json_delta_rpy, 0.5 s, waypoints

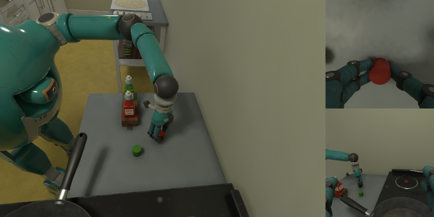R 353 -412 350, 77 64 -7, 64 -77 -6, 126, tips 0 -75 146, 12 74 147, -12 74 147. L 587 50 29, 0 0 -100, 42 91 0, 25, tips 0 23 146, 12 -19 147, -12 -19 147. Base. Camera 654 -358 594, -12 69 -72, 96 26 9

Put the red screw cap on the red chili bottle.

{"left": {"position": {"x": -1.8, "y": 0.1, "z": 17.2}, "rotation": {"roll": 0.0, "pitch": 0.0, "yaw": 0.3}, "grip": 0.07, "thumb": {"thumb_x": 0.0, "thumb_y": -13.4, "thumb_z": -4.7}, "index": {"index_x": 0.0, "index_y": 8.3, "index_z": -2.8}, "middle": {"middle_x": 0.0, "middle_y": 7.6, "middle_z": -3.0}}}
